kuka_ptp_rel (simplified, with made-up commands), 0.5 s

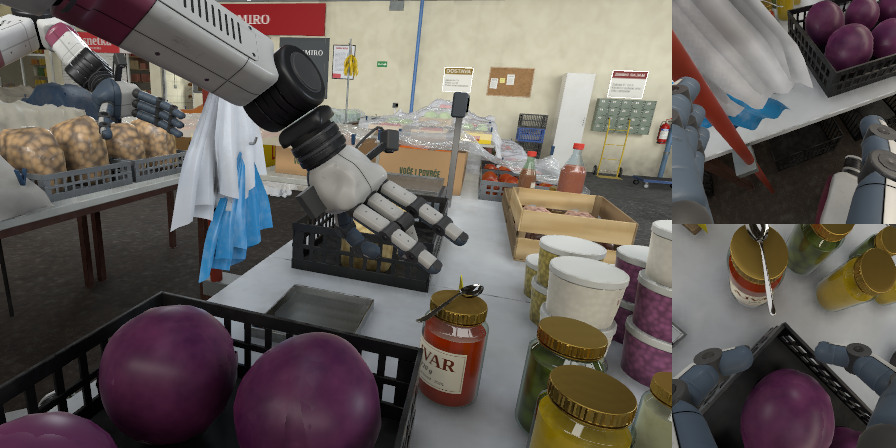R joints 130 56 34 91 77 47 -58, 642 -500 235, 53 -25 -81, 4 -95 32, 46, tips 0 -33 129, 23 102 130, 0 31 131, -23 102 129. L joints 138 58 43 144 50 11 -42, 407 58 338, 39 -80 -46, -92 -39 -11, 126, tips 0 76 145, 23 -74 147, 0 -74 147, -23 -74 147. Torso joints 286. Camera 348 -906 421, 45 85 -29, 89 -45 6

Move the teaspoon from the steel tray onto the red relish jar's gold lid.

R: PTP_REL {A1 0.35, A2 0.32, A3 -0.07, A4 0.40, A5 -0.14, A6 0.23, A7 -0.01}
R: GRIP(46.2)
L: PTP_REL {A1 -0.05, A2 -0.01, A3 0.06, A4 -0.01, A5 -0.02, A6 0.04, A7 0.03}
